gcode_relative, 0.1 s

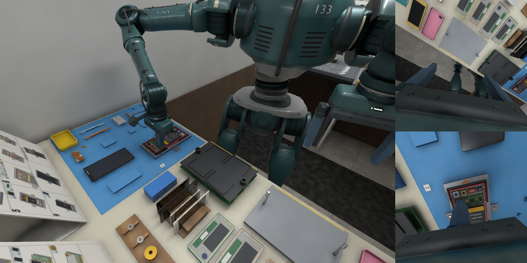R 308 -336 33, 0 0 -100, -35 -94 0, 0. L 386 157 272, 0 0 -100, 0 -100 0, 110. Base. Camera 763 -2 532, -73 -29 -62, -40 92 3

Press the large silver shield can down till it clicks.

T1 G91 G1 X0.0 Y0.0 Z-0.9 A0.0 B0.0 C0.0 S0.3
